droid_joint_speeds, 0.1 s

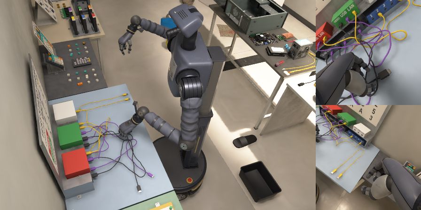R joints -23 53 41 121 87 -84 -13, 366 -397 289, -7 18 -98, 90 43 1, 12, tips 15 27 125, 15 66 126, 6 43 74, -10 40 66, -21 39 59. L joints -4 20 -39 115 -18 -76 60, 400 113 41, 2 -6 -100, -97 -25 -1, 19, tips 14 -23 124, 15 -71 125, 7 -43 74, -10 -40 66, -21 -39 59. Torso joints 820. Base. Camera 391 1131 1423, -12 -66 -74, -99 12 5

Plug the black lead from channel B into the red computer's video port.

[0.00, 0.00, 0.00, -0.01, 0.00, 0.00, -0.01, 0.87, 0.000, 0.000, 0.000, 0.000, 0.000, 0.000, 0.000, 0.000, 0.000, 0.000, 0.000, 0.000, 0.000, 0.000, 0.000, 0.08, -0.08, -0.02, 0.07, 0.00, -0.17, -0.07, 0.81, 0.008, -0.009, 0.000, 0.000, 0.000, 0.000, 0.000, 0.000, 0.000, 0.000, 0.000, 0.000, 0.000, 0.000, 0.000, 0.000, 0.000, 0.000, 0.00]
